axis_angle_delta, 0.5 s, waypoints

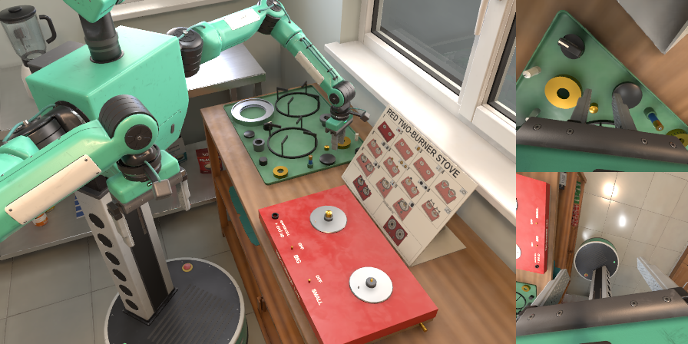R 421 -300 483, -1 0 -100, -30 -95 0, 110. L 445 581 59, 0 0 -100, -18 -98 0, 34. Base. Camera 876 -676 1055, -40 65 -65, 87 49 -6

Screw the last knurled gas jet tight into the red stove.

right position: 0.0 0.0 0.0
left position: -3.4 1.3 0.0; rotation: 0.00 0.00 1.00 33.5
